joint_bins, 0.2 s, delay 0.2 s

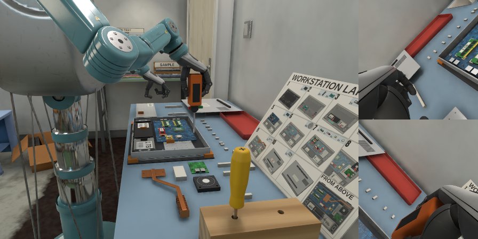R joints 37 26 -57 111 14 -85 55, 454 -96 185, 1 -1 -100, 100 8 1, 36, tips 16 20 124, 21 71 126, 5 71 125. L joints -9 41 -25 121 8 -60 39, 346 246 89, 0 0 -100, -100 8 0, 28, tips 16 -17 107, 16 -77 107, 6 -44 74. Torso joints 465. Base. Camera 267 -908 348, 15 94 -30, 99 -16 0

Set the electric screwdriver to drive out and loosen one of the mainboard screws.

125 129 128 127 128 134 128 56 128 128 128 128 128 128 128 128 128 128 128 128 128 128 128 128 75 128 128 128 128 128 128 128 128 128 128 128 128 128
